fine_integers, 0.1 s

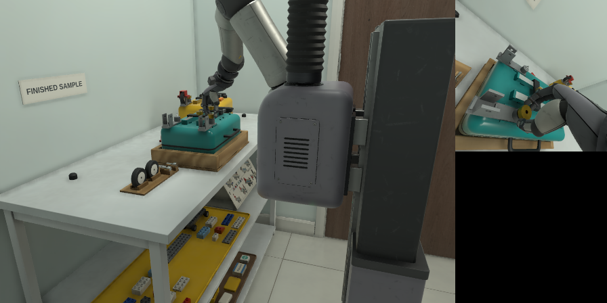R 405 -404 928, 0 0 -100, 88 -47 0, 24, tips 11 20 104, 20 56 105, 5 56 105, -9 36 47. Base. Camera -30 613 1153, 33 -89 -31, -94 -34 -1
40484,-40428,92806,26946,16089,-17,2351,1092,1976,10431,1950,5605,10547,505,5569,10507,-854,3599,4725,0,0,0

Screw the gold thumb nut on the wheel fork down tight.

40543,-40474,92823,23758,20513,-15,3451,1187,1568,10433,1942,6247,10548,505,6221,10513,-854,3499,5025,10,-17,0
